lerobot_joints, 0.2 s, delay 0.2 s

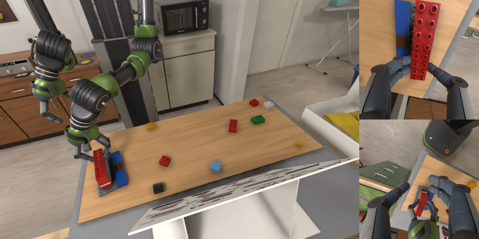R joints -26 -9 125 -40 -103 -116, 397 -142 183, 0 0 -100, -62 79 0, 38, tips 0 -28 145, 12 27 147, -12 27 147. L joints -26 12 83 28 -68 132, 515 -45 77, -1 2 -100, 33 -94 -2, 25, tips 0 21 144, 12 -20 146, -12 -21 145. Torso joints 772. Camera 941 230 547, -76 4 -64, 13 99 -9
{"right_j1.pos": -26.2, "right_j2.pos": -8.7, "right_j3.pos": 125.1, "right_j4.pos": -40.1, "right_j5.pos": -102.7, "right_j6.pos": -116.1, "right_grip.pos": 30, "right_thumb_x.pos": 0.0, "right_thumb_y.pos": -28.1, "right_thumb_z.pos": 145.2, "right_index_x.pos": 11.5, "right_index_y.pos": 26.6, "right_index_z.pos": 146.7, "right_middle_x.pos": -11.5, "right_middle_y.pos": 26.6, "right_middle_z.pos": 146.8, "left_j1.pos": -26.4, "left_j2.pos": 12.4, "left_j3.pos": 83.3, "left_j4.pos": 27.8, "left_j5.pos": -68.4, "left_j6.pos": 131.7, "left_grip.pos": 20, "left_thumb_x.pos": 0.0, "left_thumb_y.pos": 21.3, "left_thumb_z.pos": 144.0, "left_index_x.pos": 11.5, "left_index_y.pos": -20.3, "left_index_z.pos": 145.5, "left_middle_x.pos": -11.5, "left_middle_y.pos": -21.0, "left_middle_z.pos": 145.2, "t1.pos": 771.8}

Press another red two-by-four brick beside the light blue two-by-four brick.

{"right_j1.pos": -25.9, "right_j2.pos": -8.4, "right_j3.pos": 124.9, "right_j4.pos": -40.0, "right_j5.pos": -102.7, "right_j6.pos": -116.4, "right_grip.pos": 30, "right_thumb_x.pos": 0.0, "right_thumb_y.pos": -27.5, "right_thumb_z.pos": 145.3, "right_index_x.pos": 11.5, "right_index_y.pos": 27.0, "right_index_z.pos": 146.8, "right_middle_x.pos": -11.5, "right_middle_y.pos": 26.5, "right_middle_z.pos": 146.8, "left_j1.pos": -26.4, "left_j2.pos": 12.6, "left_j3.pos": 80.7, "left_j4.pos": 28.2, "left_j5.pos": -66.7, "left_j6.pos": 130.7, "left_grip.pos": 8, "left_thumb_x.pos": 0.0, "left_thumb_y.pos": -6.6, "left_thumb_z.pos": 130.0, "left_index_x.pos": 11.5, "left_index_y.pos": 2.7, "left_index_z.pos": 136.5, "left_middle_x.pos": -11.5, "left_middle_y.pos": 1.0, "left_middle_z.pos": 137.3, "t1.pos": 770.7}
